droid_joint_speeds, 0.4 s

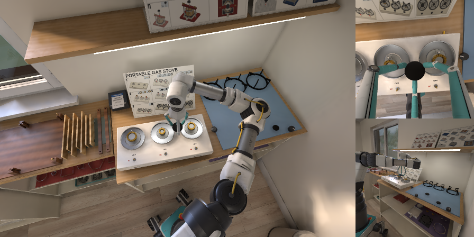R joints 94 71 -73 111 -86 104 14, 454 -312 941, 0 0 -100, -89 -45 0, 53, tips 0 -32 198, 28 16 199, -29 17 199. Torso joints 258. Base. Head -39 60. Camera 132 -53 1765, 38 -31 -87, -63 -77 0

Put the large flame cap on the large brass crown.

[0.03, -0.62, -0.02, -0.27, -0.07, 0.04, 0.34, 0.78, 0.000, 0.000, 0.000, 0.000, 0.000, 0.000, 0.000, 0.000, 0.000, 0.001, 0.000, 0.000, 0.000, 0.00, 0.00]
